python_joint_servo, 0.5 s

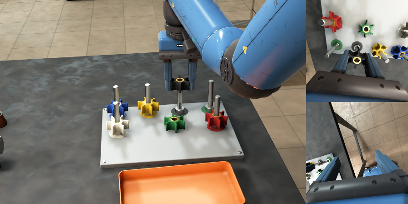R joints -20 22 100 0 -102 -144, 583 -37 171, 32 11 -94, -25 -95 -20, 94. L joints 5 33 69 0 -102 -18, 625 265 90, 0 0 -100, 22 98 0, 44. Torso joints 703. Camera -226 497 571, 84 -16 -52, -21 -98 -3
right.servo_j([-0.342, 0.380, 1.751, -0.001, -1.782, -2.511])
right.gripper.move(0.094)
left.servo_j([0.091, 0.574, 1.209, 0.000, -1.781, -0.309])
left.gripper.move(0.044)
torso.move(0.703)

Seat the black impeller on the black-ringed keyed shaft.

right.servo_j([-0.342, 0.379, 1.752, -0.001, -1.783, -2.511])
left.servo_j([0.091, 0.571, 1.176, -0.001, -1.746, -0.309])
left.gripper.move(0.034)
